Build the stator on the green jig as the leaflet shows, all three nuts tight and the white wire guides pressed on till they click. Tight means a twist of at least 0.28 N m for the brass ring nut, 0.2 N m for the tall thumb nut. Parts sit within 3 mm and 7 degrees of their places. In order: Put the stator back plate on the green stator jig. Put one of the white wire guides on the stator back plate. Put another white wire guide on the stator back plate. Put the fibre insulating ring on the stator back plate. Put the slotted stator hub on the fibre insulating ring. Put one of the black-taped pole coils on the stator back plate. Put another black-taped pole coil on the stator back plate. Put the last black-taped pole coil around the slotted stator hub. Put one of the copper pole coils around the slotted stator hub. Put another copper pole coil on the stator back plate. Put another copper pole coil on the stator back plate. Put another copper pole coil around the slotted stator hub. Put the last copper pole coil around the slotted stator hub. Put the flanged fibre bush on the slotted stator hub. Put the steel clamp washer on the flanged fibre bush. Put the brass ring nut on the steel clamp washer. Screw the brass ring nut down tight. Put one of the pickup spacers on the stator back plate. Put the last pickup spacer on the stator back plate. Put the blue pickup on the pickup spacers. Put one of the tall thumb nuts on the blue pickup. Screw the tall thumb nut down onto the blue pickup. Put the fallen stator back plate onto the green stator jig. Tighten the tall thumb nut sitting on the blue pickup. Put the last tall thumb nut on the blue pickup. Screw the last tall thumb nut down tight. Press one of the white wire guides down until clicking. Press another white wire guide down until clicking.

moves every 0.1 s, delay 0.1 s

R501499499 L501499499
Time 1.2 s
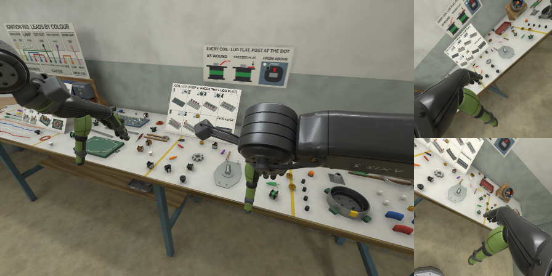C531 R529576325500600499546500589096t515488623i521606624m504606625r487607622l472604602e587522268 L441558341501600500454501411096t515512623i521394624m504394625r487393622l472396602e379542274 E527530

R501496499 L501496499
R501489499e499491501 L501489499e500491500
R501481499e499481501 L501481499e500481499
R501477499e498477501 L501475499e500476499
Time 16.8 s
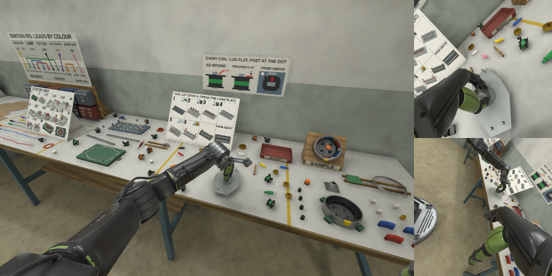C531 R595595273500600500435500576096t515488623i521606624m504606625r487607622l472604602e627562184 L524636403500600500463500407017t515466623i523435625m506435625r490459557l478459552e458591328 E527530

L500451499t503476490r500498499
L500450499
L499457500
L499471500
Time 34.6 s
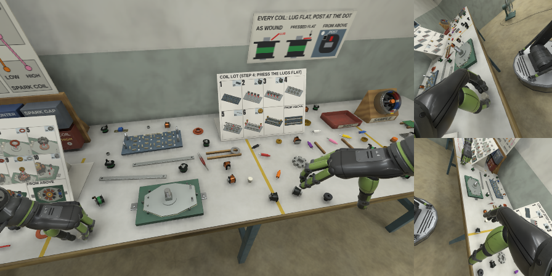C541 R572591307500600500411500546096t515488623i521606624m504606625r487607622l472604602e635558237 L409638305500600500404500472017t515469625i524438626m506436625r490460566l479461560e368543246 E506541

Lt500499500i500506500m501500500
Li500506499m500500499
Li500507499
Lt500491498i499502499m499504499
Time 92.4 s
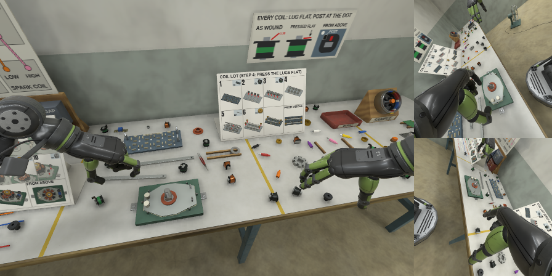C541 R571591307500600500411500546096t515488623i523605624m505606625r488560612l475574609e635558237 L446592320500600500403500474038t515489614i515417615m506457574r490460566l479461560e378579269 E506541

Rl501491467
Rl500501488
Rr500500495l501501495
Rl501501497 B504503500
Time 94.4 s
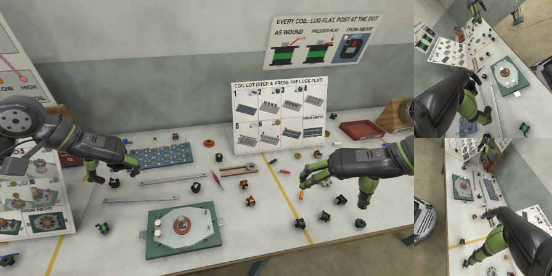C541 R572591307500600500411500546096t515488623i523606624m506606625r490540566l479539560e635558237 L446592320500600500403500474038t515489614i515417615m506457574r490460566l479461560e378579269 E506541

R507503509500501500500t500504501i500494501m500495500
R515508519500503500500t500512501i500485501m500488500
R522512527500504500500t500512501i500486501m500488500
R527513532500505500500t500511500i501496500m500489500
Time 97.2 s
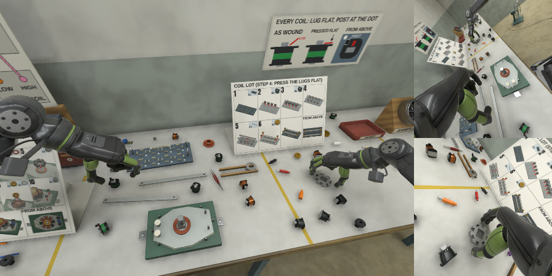C541 R609639352500600500427500569069t515505624i523589626m506589625r490540566l479539560e621580265 L446592320500600500403500474038t515489614i515417615m506457574r490460566l479461560e378579268 E506541

R500503499
hold
hold
Rt500505500i500497500m500495500
hold
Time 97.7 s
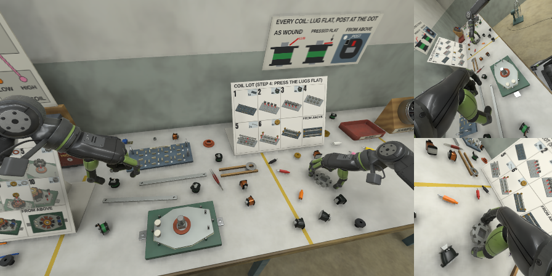C541 R609641353500600500427500569069t515505624i523589626m506589625r490540566l479539560e620581265 L446592320500600500403500474038t515489614i515417615m506457574r490460566l479461560e378579269 E506541

Ri500496500m500495500
Rt500504500i500496500m500495500
Rt500504500i500496500m500495500
Rt500504500i500496500m500495500
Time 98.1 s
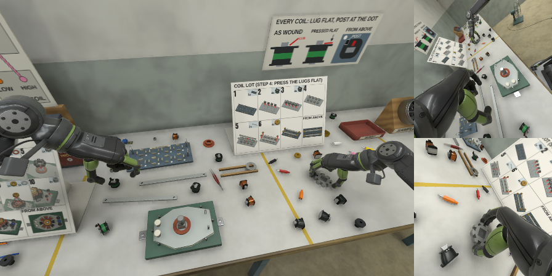C541 R609641353500600500427500569059t515510625i523584626m506583625r490540566l479539560e620581265 L446592320500600500403500474038t515489614i515417615m506457574r490460566l479461560e378579268 E506541

Rt500504500i500496500m500498500
Rt500504500i500495500m500501500
Rt500499500i500495500
Rt500502500i500499500m500498500
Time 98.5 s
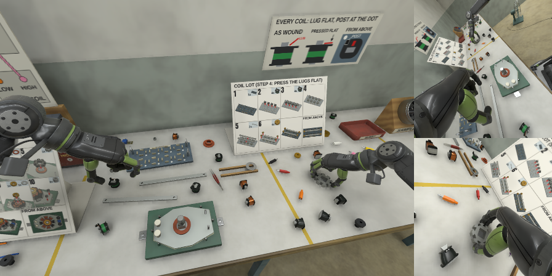C541 R609641353500600500427500569052t515513625i523580626m506581625r490540566l479539560e620581265 L446592320500600500403500474038t515489614i515417615m506457574r490460566l479461560e378579268 E506541

Rt500508499i500497499m500495499r500500498l500500499
Rt501515498i500495499m500493498r500500497l501500497
Rt501515498i500493499m500493498r500500497
R500498499t501515498i499492499m500492499r500500497l501501497
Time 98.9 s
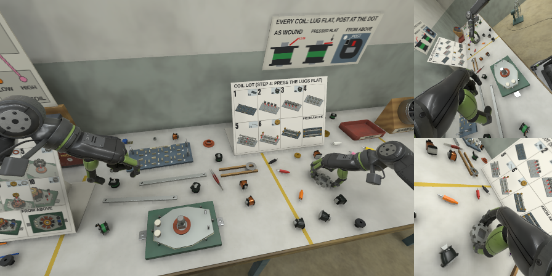C541 R609641353500600500427500569049t515515624i524579625m506579625r490540564l479539558e620581265 L446592320500600500403500474038t515489614i515417615m506457574r490460566l479461560e378579268 E506541

R500495499r500500497
R500489499r500500497l500500498
R499476499r500500497l500500498
R499466499
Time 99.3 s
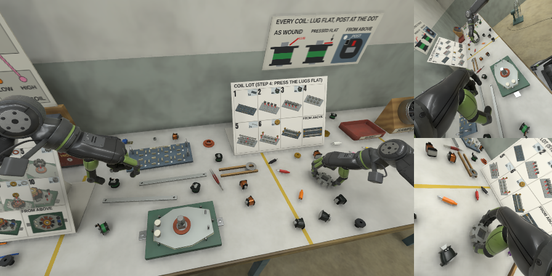C541 R609638352500600500427500569049t515515624i523579625m506578625r491540560l479540555e620580265 L446592320500600500403500474038t515489614i515417615m506457574r490460566l479461560e378579268 E506541

R500461499r500501497l500501498e507483499
R499464499e506483500
R499478499
R499492499r499501499l500501499
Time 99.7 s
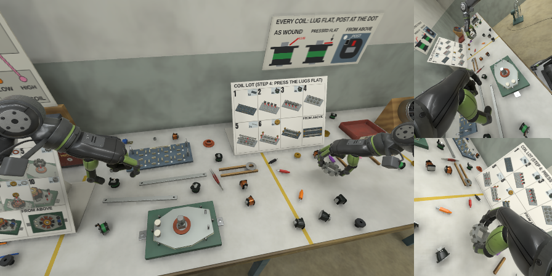C541 R609623353500600500427500569049t515515624i523578625m506578625r491541557l479540552e624574264 L446592320500600500403500474038t515489614i515417615m506457574r490460566l479461560e378579269 E506541

hold
hold
R499485499500497500500r500501499l500501499
R495472497501494500500
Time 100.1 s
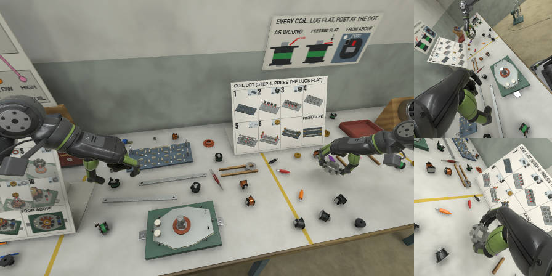C541 R609622352500600499427501568049t515515624i523578625m506578626r490542557l478541552e624573264 L446592320500600500403500474038t515489614i515417615m506457574r490460566l479461560e377579268 E506541

R482466493501492500500
R468469488500491500500
R458479486500490500500
R452490484500490500500
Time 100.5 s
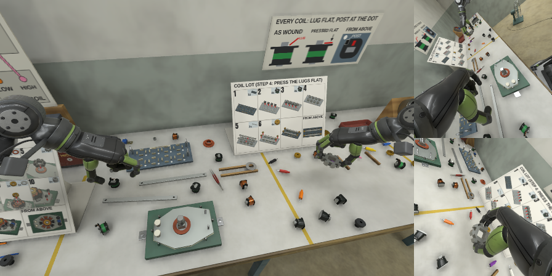C541 R599609349500600501419500559049t515515624i523578625m506578626r490542556l478542551e625570263 L446592320500600500403500474038t515489614i515417615m506457574r490460566l479461560e378579269 E506541

R450497483500490500500
R449498483500490500500
R449498483501490500500e497501505
R450499483501490501500
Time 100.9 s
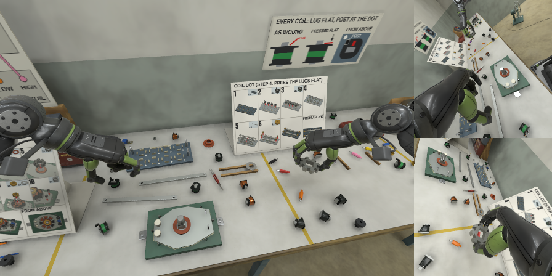C541 R577608342501600501411500545049t515515624i523578625m506578626r490542556l478542551e624571263 L446592320500600500403500474038t515489614i515417615m506457574r490460566l479461560e378579269 E506541

R451499483500491501500
R450499483500491500500
R450498483500490500500
R450498483500490501500
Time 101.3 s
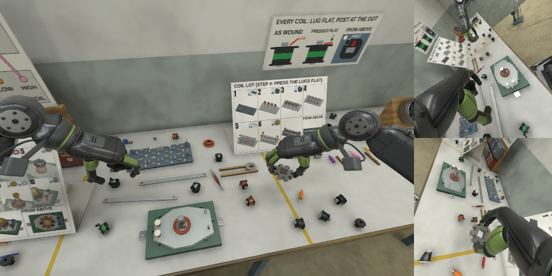C541 R555608335501600502405500532049t515515624i523578625m506578626r490542556l478542551e622573268 L446592320500600500403500474038t515489614i515417615m506457574r490460566l479461560e378579269 E506541

R451498483501490501500
R451499482501490500500e483502521
R451499483500490500500e480502523
R451498483500490500500
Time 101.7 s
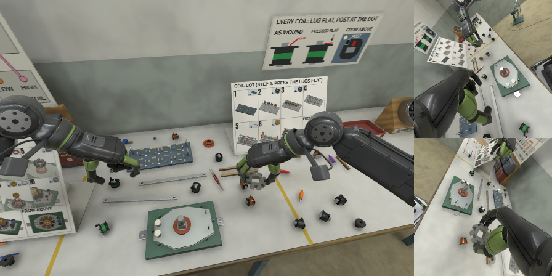C541 R534608328501600503401500517049t515515624i523578625m506578626r490542556l478542551e615575276 L446592320500600500403500474038t515489614i515417615m506457574r490460566l479461560e378579268 E506541

R451498482500490500500
R451498482501491501500
R451499483501491501500
R451499483501490501500
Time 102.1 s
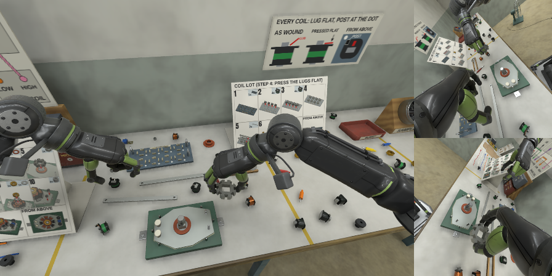C541 R511608321500600503400500502049t515515624i523578625m506578626r490542556l478542551e603577287 L446592320500600500403500474038t515489614i515417615m506457574r490460566l479461560e378579268 E506541

R452499483500490501500
R452501483500490501500
R456510483501490500500
R463519486501491500500
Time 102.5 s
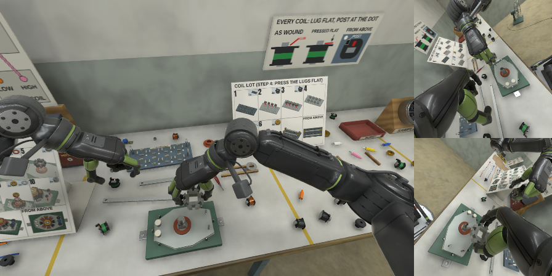C541 R490609314499600503401500486049t515515624i523578625m506578626r490542556l478542551e586579297 L446592320500600500403500474038t515489614i515417615m506457574r490460566l479461560e378579268 E506541

R478526491
R493527496500498501500
R501517499
hold
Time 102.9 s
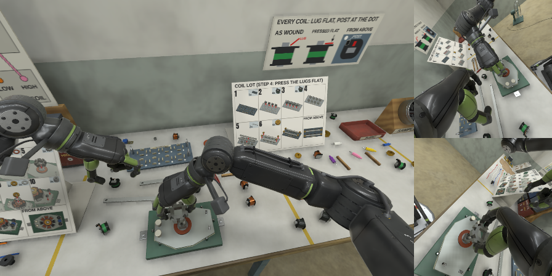C541 R482621311499600503402500479049t515515624i523578625m506578626r490542556l478542551e577585298 L447592320500600500403500474038t515489614i515417615m506457574r490460566l479461560e379579269 E506541

hold
hold
hold
hold
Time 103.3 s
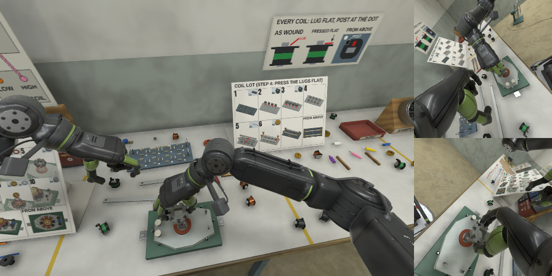C541 R482621311499600503402499479049t515515624i523578625m506578626r490542556l478542551e577586297 L447592320500600500403500474038t515489614i515417615m506457574r490460566l479461560e378579269 E506541

R502498499
R503498499
hold
hold
hold
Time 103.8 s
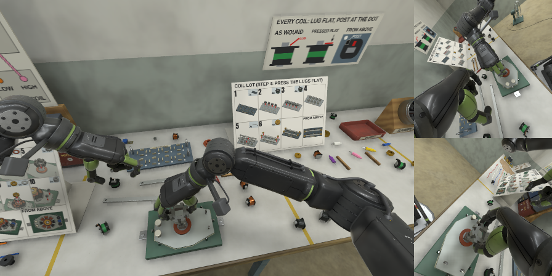C541 R482621311499600504402499479049t515515624i523578625m506578626r490542556l478542551e577586297 L447592320500600500403500474038t515489614i515417615m506457574r490460566l479461560e378579269 E506541

R503500496501500500500
R504502493501499499500
R504503495
R502503498e501497501
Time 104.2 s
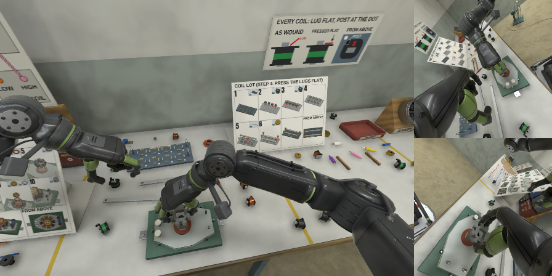C541 R483622310499600504402500479049t515515624i523578625m506578626r490542556l478542551e578586297 L447592320500600500403500474038t515489614i515417615m506457574r490460566l479461560e378579269 E506541

R501505499e501499500
R500507499
R501513499
R501516499
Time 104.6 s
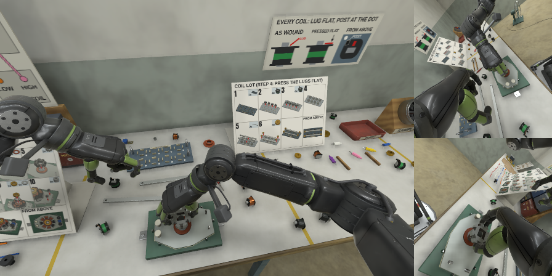C541 R483625310500600504402500479049t515515624i523578625m506578626r490542556l478542551e578586296 L447592320500600500403500474038t515489614i515417615m506457574r490460566l479461560e378579269 E506541

R501513498
R501507499501500500500
R501505499
R501505499
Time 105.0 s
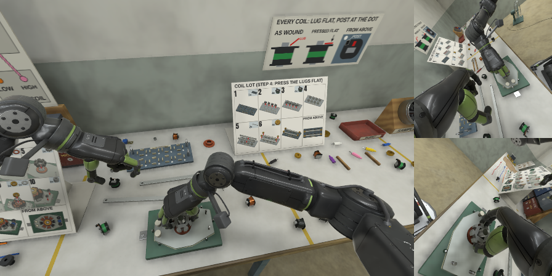C541 R483631310500600505402501478049t515515624i523578625m506578626r490542556l478542551e579589295 L447592320500600500403500474038t515489614i515417615m506457574r490460566l479461560e378579269 E506541

hold
hold
hold
R501501499
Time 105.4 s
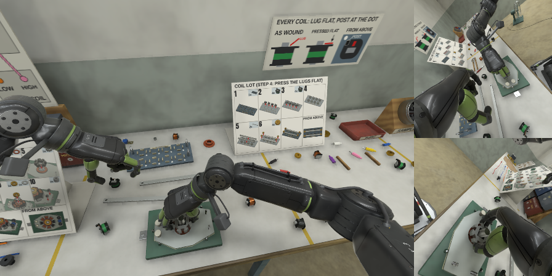C541 R483632309500600505402501478049t515515624i523578625m506578626r490542556l478542551e579590294 L447592320500600500403500474038t515489614i515417615m506457574r490460566l479461560e378579269 E506541

R501504499
R501505500
R501503500
hold
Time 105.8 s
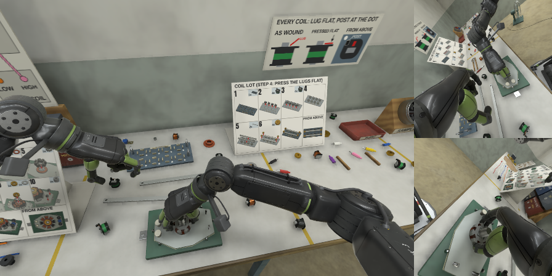C541 R483634310499600505402500478048t516515624i523578625m506578625r490542556l478542551e579591294 L447592320500600500403500474038t515489614i515417615m506457574r490460566l479461560e378579269 E506541

R501501499t500511499i500495500m500494499r500501500
Rt500504500i500498500m500498500r500501500
Rt500499500i500501500m500501500r500499500
Rt500497500i500503500m500503500r500499500
Rt500497500i500504500m500504500
hold
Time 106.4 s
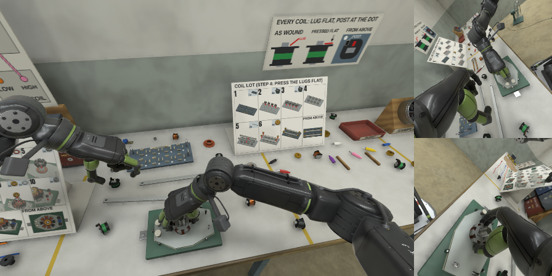C541 R483634310499600505402501479052t516513624i524580625m506580626r490542556l478542551e578591294 L447592320500600500403500474038t515489614i515417615m506457574r490460566l479461560e378579269 E506541

Ri500501500r500500503l500498503
Rr500499503l500499503
Rr500499507l500499503
Rt499500500l501498504
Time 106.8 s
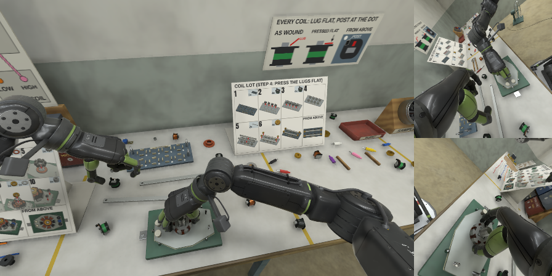C541 R483634310500600505402501479057t516511624i524583625m506583626r490541558l478541553e578591294 L447592320500600500403500474038t515489614i515417615m506457574r490460566l479461560e378579269 E506541

hold
Rr500500502l501499503
Rr500500502
Rl500500502
Rr500500501
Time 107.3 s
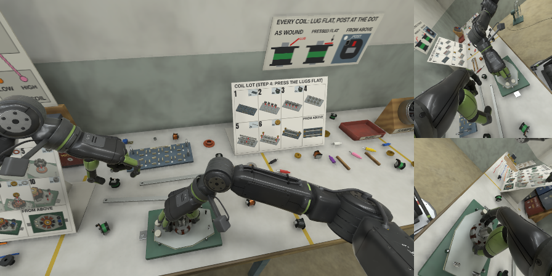C541 R483634310500600505402501478057t515510624i524583625m506583626r490541565l479539558e579591294 L447592320500600500403500474038t515489614i515417615m506457574r490460566l479461560e378579269 E506541

R500497499
R500493499
R501488499
R501480499
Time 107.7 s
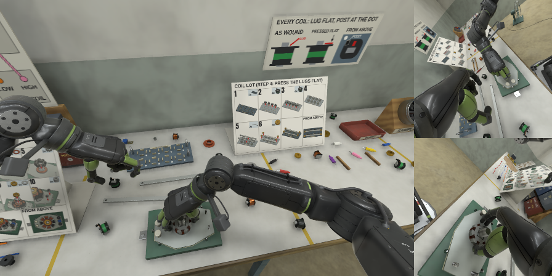C541 R483633309500600505402501478057t515510624i524583625m506583626r490541566l479539559e578591294 L447592320500600500403500474038t515489614i515417615m506457574r490460566l479461560e378579269 E506541

R501473499
R500470499
R500472499
R501483499
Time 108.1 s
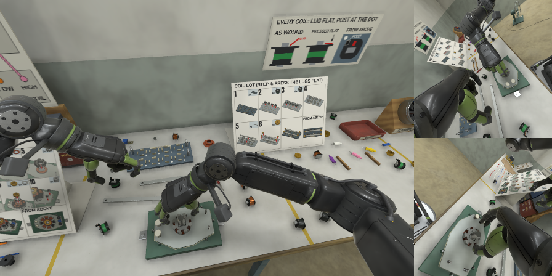C541 R483621310500600505402501479057t515510624i524583625m506583626r490541566l479539559e578586297 L447592320500600500403500474038t515489614i515417615m506457574r490460566l479461560e378579269 E506541

R501494499
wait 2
Ri500501500m500499499
Rt500495501i498507501m499489496
Rt500487501i495515501m498470480
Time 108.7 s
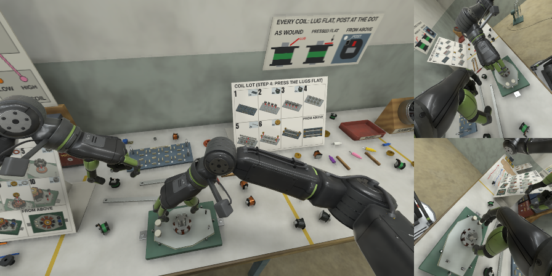C541 R483619310500600505402501479057t515510624i524583625m506582625r490541566l479539559e578584298 L447592320500600500403500474038t515489614i515417615m506457574r490460566l479461560e378579269 E506541

Rt500481499i494518499m499466462
Rt501484497i494514497m501476460
Rt500491498
Rt500496499
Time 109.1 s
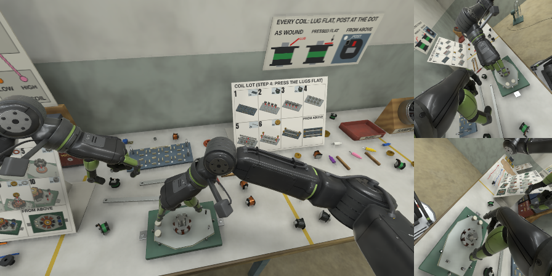C541 R483619310500600505402501479067t515492624i517603625m505545587r490541566l479539559e578584298 L447592320500600500403500474038t515489614i515417615m506457574r490460566l479461560e378579269 E506541

Rm501500495
Rm501501496
R505493499500501499500t500511501i499488501
R512483500500504498500m500500499
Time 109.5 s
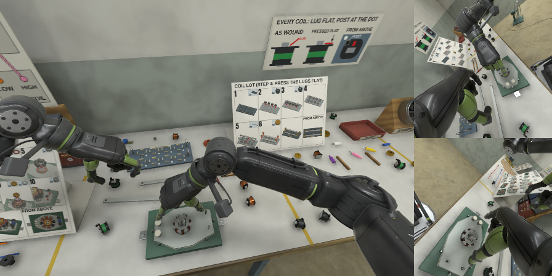C541 R483619310500600505402501479071t515488623i516604624m506543576r490541566l479539559e578584298 L447592320500600500403500474038t515489614i515417615m506457574r490460566l479461560e378579269 E506541

R524480501500507496500t500514500i500487500
R541486501500510494500t500512500i500489500
R551492503500511494500t500514500i500488500
R555496503500511494500t500503500i500497500e542488483
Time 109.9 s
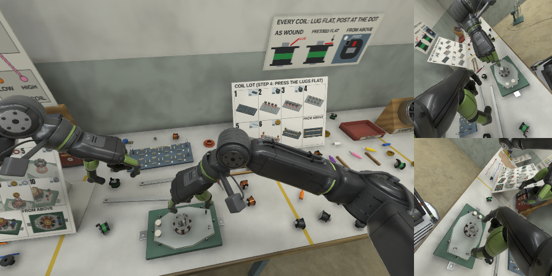C541 R494613310506600505401507488046t515505624i515587625m506544575r490541566l479539559e586579297 L447592320500600500403500474038t515489614i515417615m506457574r490460566l479461560e379579269 E506541

R554499503500511493500t500507500i500496500m500500499
R554500504499511493500t500504500i500495500m499500500
R553500504499511493500i500495500m499500500
R554499503499511493500t500503500i500497500m500500501
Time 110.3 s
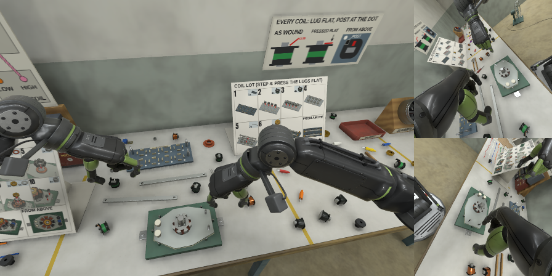C541 R518612312516599503401516506033t515514624i515579626m506544574r490541566l479539559e604575288 L446592320500600500403500474038t515489614i515417615m506457574r490460566l479461560e378579269 E506541

R554499504498511493500t500503500i500496500m501500500
R554500504498511493500t501509499i501490499m501500497r500500498l500501498
R554500504498511494500t500502500i500498500m500500499r500499500l501500500
R555499504497511494500t500499500i500504500m500500501r500500501
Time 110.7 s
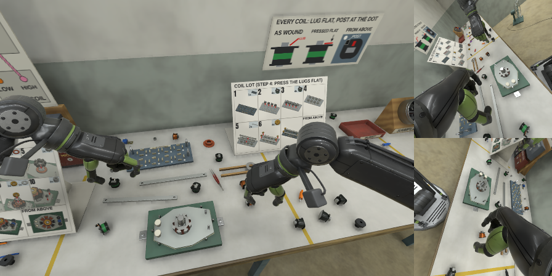C541 R542612314526596497406526522025t515518624i515573625m507543573r490541565l478539559e617571276 L446592320500600500403500474038t515489614i515417615m506457574r490460566l479461560e378579269 E506541

R554499504497511493500l500500501
R554500504497511493500l500500501e516487477
R554500505497511494500
R555501505497511494500
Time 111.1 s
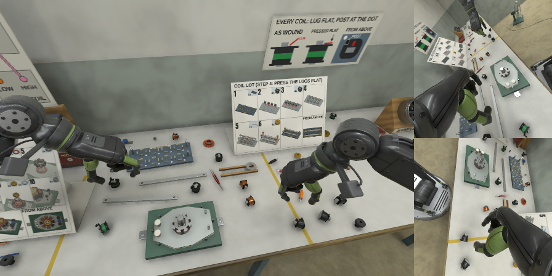C541 R566612315534593487414536536027t515518624i515577625m506543574r490540566l479539559e626566264 L446592320500600500403500474038t515489614i515417615m506457574r490460566l479461560e378579269 E506541

R551509504497511494500
R544522503497511494500
R532531503496510495500
R516532502497508496500
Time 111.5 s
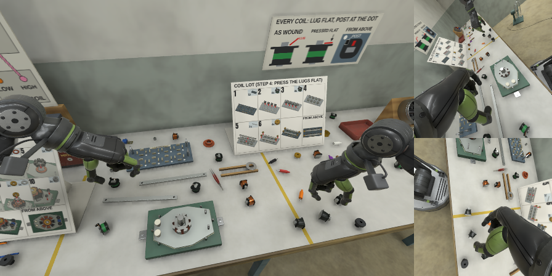C541 R589617317538589476425545548027t515518624i515577625m506543574r490541566l479539560e629564256 L446592320500600500403500474038t515489614i515417615m506457574r490460566l479461560e378579269 E506541

R505524500498505497500
R501511499
hold
hold
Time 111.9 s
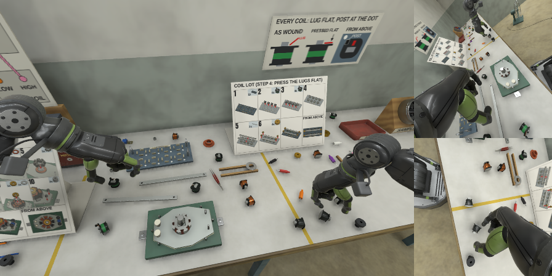C541 R593627317539587469431550552027t515518624i515577625m506543574r490541566l479539560e629567256 L446592320500600500403500474038t515489614i515417615m506457574r490460566l479461560e378579269 E506541

hold
hold
hold
R498499500
hold
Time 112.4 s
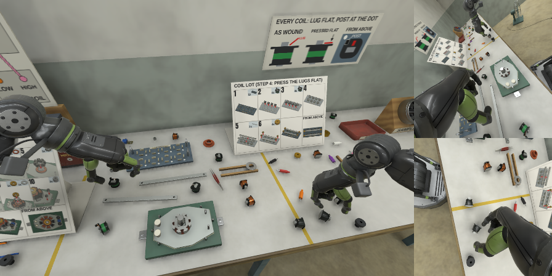C541 R593627317539587470431550552027t515518624i515577625m506543574r490541566l479539560e629567256 L446592320500600500403500474038t515489614i515417615m506457574r490460566l479461560e378579269 E506541

hold
hold
R498509499
R497518500
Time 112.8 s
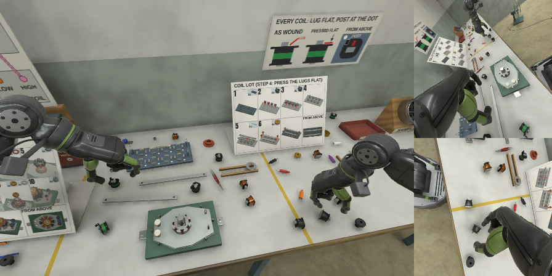C541 R593627318540587470431550552027t515518624i515577625m506543574r490541566l479539560e628568257 L446592320500600500403500474038t515489614i515417615m506457574r490460566l479461560e378579269 E506541

R498521500
R499519500
R500514499
R500508499
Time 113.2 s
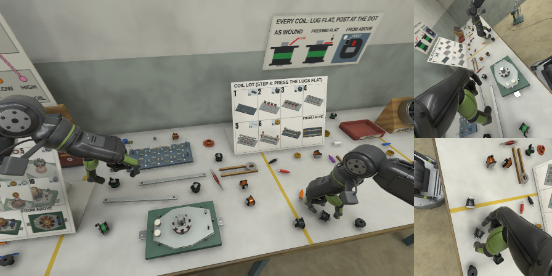C541 R592636318539587470431550552027t515518624i515577625m506543574r490541566l479539560e627571257 L446592320500600500403500474038t515489614i515417615m506457574r490460566l479461560e378579269 E506541

hold
hold
Rt500505500i500496500
R501501498
Rt500505500i500496500
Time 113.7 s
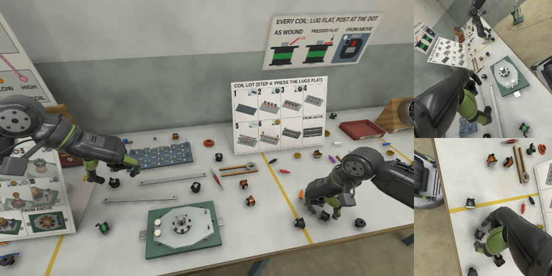C541 R592638318539587470430549552025t515519624i515574625m507543574r490541566l479539560e627572257 L446592320500600500403500474038t515489614i515417615m506457574r490460566l479461560e378579269 E506541

Rt500504500i500497500
Rt500503500i500497500
Rt500503500i500497500
Rt500504500i500497500
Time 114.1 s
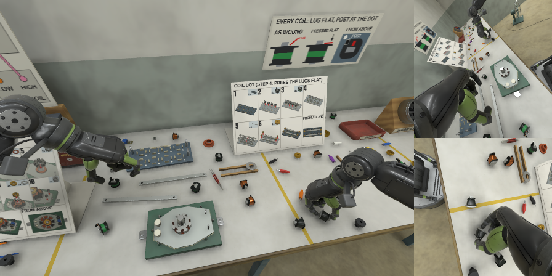C541 R592638318539587470431550552017t515524624i515569625m507543574r490541566l479539560e627572257 L446592320500600500403500474038t515489614i515417615m506457574r490460566l479461560e378579269 E506541

Ri500497500
Rt500501500i500499500
Rt500504499i500495499m500500499r500500499l500500499
Rt500508498i501491498m500500497r500500497l500500497
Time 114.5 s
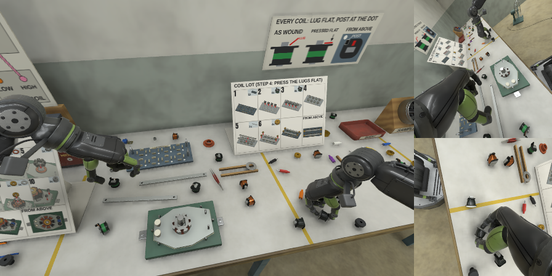C541 R592638318539587470431550552014t515526624i515568625m507543574r490541566l479539560e627572257 L446592320500600500403500474038t515489614i515417615m506457574r490460566l479461560e378579269 E506541

Rt500510497i501490497l501500497
Rt501511497i502489497m500500497r500500497
Rt501510498m500500497r500500497l501501497
R500495499i501490498m500500497
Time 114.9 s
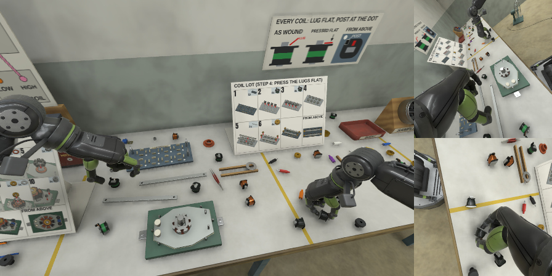C541 R592638318539587470431550552011t515528624i516565625m507543571r490540563l479539557e627572257 L446592320500600500403500474038t515489614i515417615m506457574r490460566l479461560e378579269 E506541

R500490499m500500497r500500497l500500498
R500480499t501510498m500500497r500500497l500500498
R499470499501499500500e503486500
R498458499501498501500t501510497i501490497m500500497r499501497l500501498e503484500
